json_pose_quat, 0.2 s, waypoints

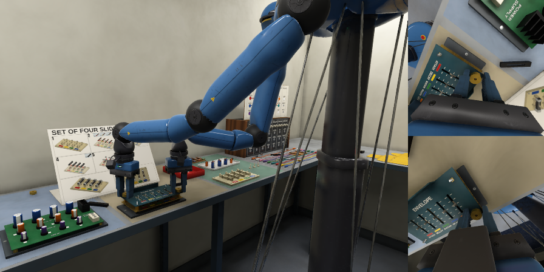R 433 -60 52, 0 0 -100, -88 -48 0, 30. L 611 22 52, 0 0 -100, 97 -25 0, 30. Base. Camera 220 865 408, 13 -98 -15, -99 -13 2
{"right": {"position": [0.433, -0.060, 0.052], "rotation": [0.001, -0.859, 0.512, 0.000], "gripper": 0.030}, "left": {"position": [0.611, 0.022, 0.052], "rotation": [0.000, -0.792, -0.611, 0.002], "gripper": 0.030}, "base": [0.000, 0.000, 0.000]}

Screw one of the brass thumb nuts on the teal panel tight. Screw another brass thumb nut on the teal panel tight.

{"right": {"position": [0.433, -0.060, 0.063], "rotation": [0.002, -0.859, 0.512, 0.000], "gripper": 0.037}, "left": {"position": [0.611, 0.022, 0.063], "rotation": [0.000, -0.791, -0.611, 0.002]}}
